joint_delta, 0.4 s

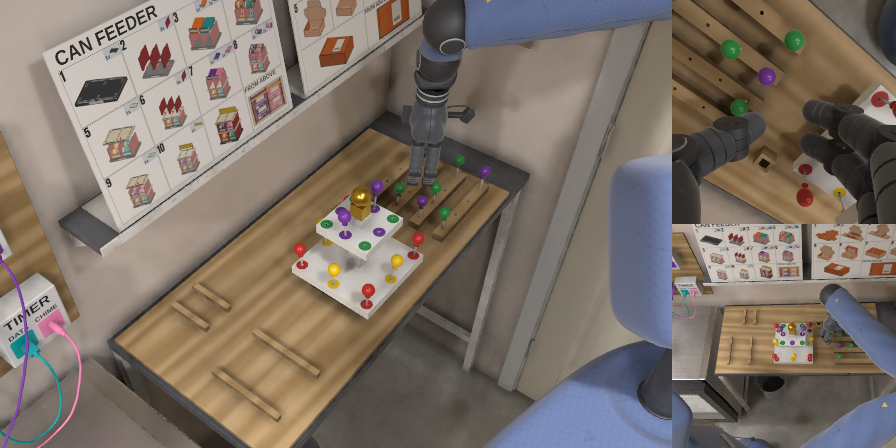R joints 125 30 -123 105 -67 22 8, 774 -161 199, 5 1 -100, -90 44 -4, 29, tips 0 -26 177, 15 24 178, -15 25 178. Torso joints 680. Base. Camera -127 400 1091, 65 -27 -71, -38 -93 1

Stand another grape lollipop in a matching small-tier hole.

R447518473482533450502499t500500500i500501500m500500500 T501 B500500500
